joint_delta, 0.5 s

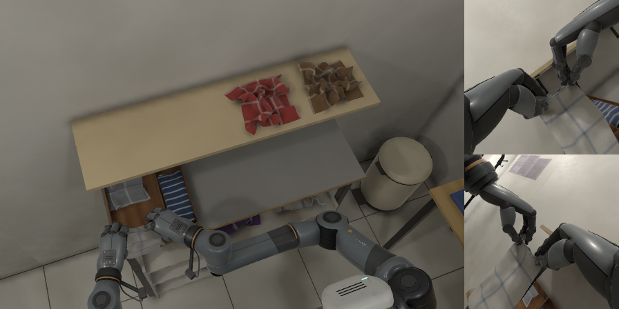R joints 61 2 -70 90 -12 -54 72, 509 324 256, 50 44 -74, 56 49 67, 0, tips 15 39 125, 24 51 125, 6 52 126, -13 48 121. L joints -41 73 23 116 -15 10 89, 515 401 248, 64 -22 -74, -71 21 -68, 0, tips 18 -40 122, 24 -56 124, 6 -57 124, -13 -52 121. Torso joints 578. Base. Camera 19 290 1501, 44 -18 -88, -34 -94 3

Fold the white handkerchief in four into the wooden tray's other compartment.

R469503469482455524539501t504524491i499486494m500491495r500501500 L537450436488478505454500t500496499i500503499m500502499r500500500 T501 B500500500
